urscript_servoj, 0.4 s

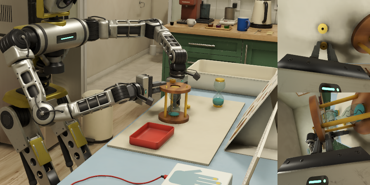R joints 33 7 -39 88 -93 35 35, 502 130 939, 31 95 0, 0 0 -100, 12. L joints 92 49 -106 89 -88 76 40, 487 274 825, -1 0 -100, 1 -100 0, 23. Torso joints 349. Base. Camera 1401 -1405 1451, -53 80 -29, 83 56 3
servoj([0.5749, 0.1212, -0.6889, 1.5430, -1.6217, 0.6183, 0.6092]) # right
rq_move(228) # right
servoj([1.6127, 0.8557, -1.8568, 1.5465, -1.5307, 1.3265, 0.6922]) # left
rq_move(201) # left
set_torso([0.349])
set_base([0.000, 0.000, 0.0000])

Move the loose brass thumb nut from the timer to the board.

rq_move(255) # right
servoj([1.6126, 0.8558, -1.8571, 1.5471, -1.5319, 1.3251, 0.6940]) # left
rq_move(161) # left
